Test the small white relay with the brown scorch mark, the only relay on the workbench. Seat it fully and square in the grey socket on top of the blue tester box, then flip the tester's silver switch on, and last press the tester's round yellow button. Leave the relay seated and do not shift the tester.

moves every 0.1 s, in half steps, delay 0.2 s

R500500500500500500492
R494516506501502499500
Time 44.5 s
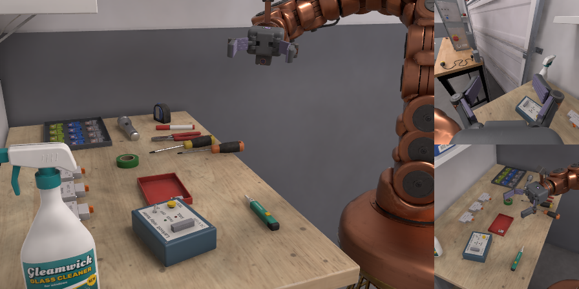C520 R518525450480510403402495520096e584497523

R483542514504506499460
R466574525513520496500
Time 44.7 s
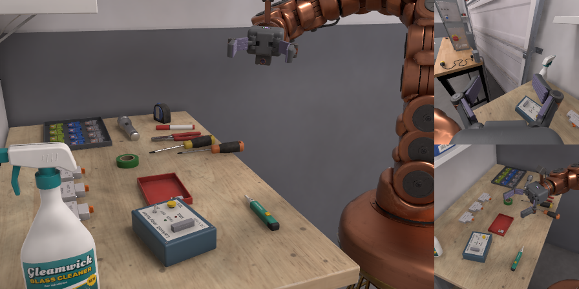C520 R517525450480510403402495520093e584497523

R453602535526538489460
R446618542536554482460
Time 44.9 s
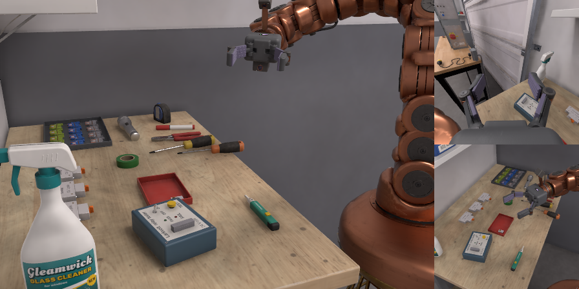C520 R515530452477512403403495523078e583498524

R444622546540562478460
R446622545539566474466
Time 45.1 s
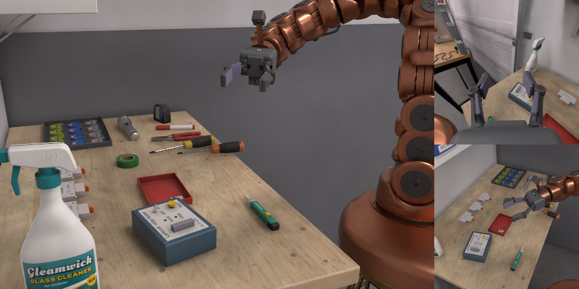C520 R510542455464522410407497537060e584500524

R446622547536568468500
R446624550533568462500e461480429
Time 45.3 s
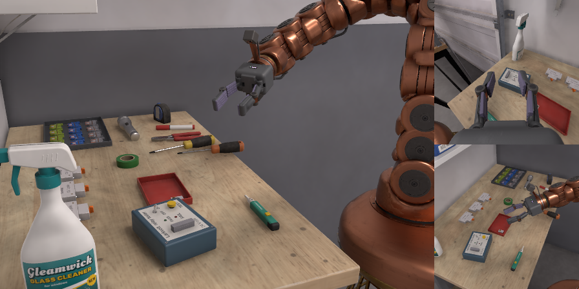C520 R504554460448537423417498556042e586500521

R448626550530570459500
R451622550526562464500
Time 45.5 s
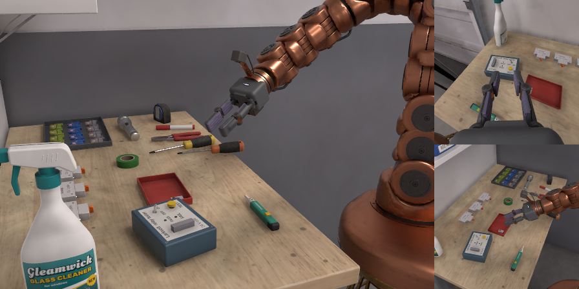C520 R498567464437551441432500573024e585499517

R454608545516544473500
R461588538510528485500
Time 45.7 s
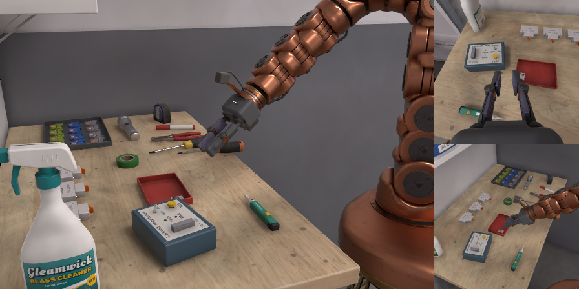C520 R493580469434565461450501587022e578499510

R471562525
R483536514504506499500
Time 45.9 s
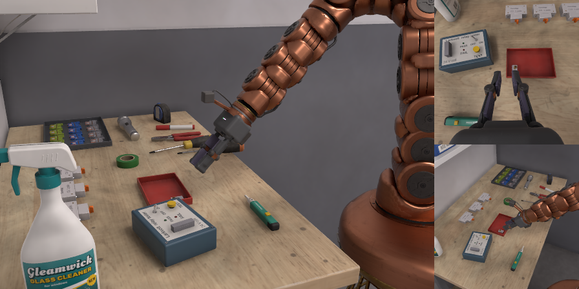C520 R488591473436571472462501592022e569502508

R491514508
hold
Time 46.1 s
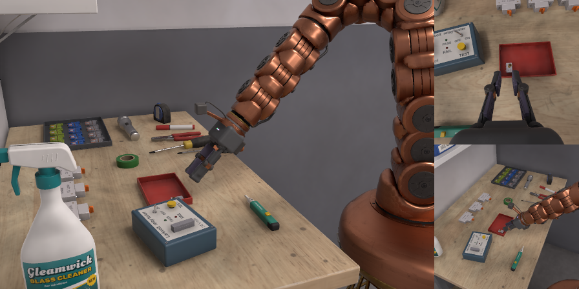C520 R486597476436573475465501594022e564508511

hold
hold
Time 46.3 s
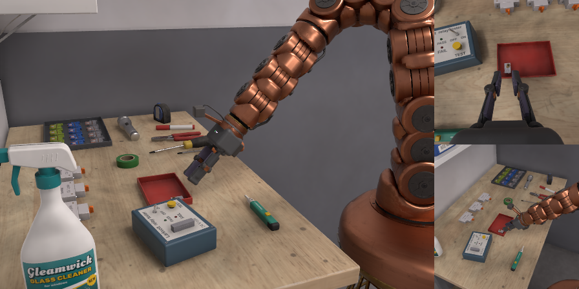C520 R485598476436573476465500594022e563510513

hold
R500500500
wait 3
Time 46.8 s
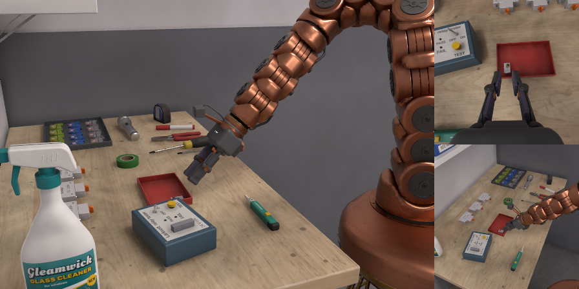C520 R485598476436573477466500594022e563510513

R492510497499498504500
R483516494496498510500
R480520494494498514500
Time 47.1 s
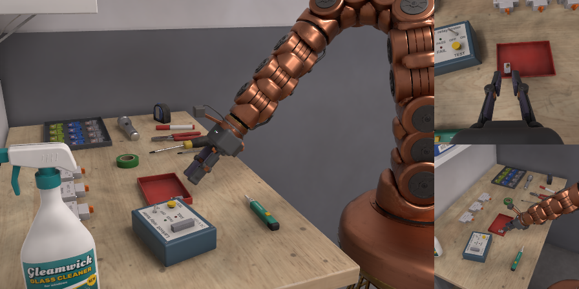C520 R485598476436573477466500594022e563510513

R480518497494500517500e511588551
R479516498494500517500e501566533
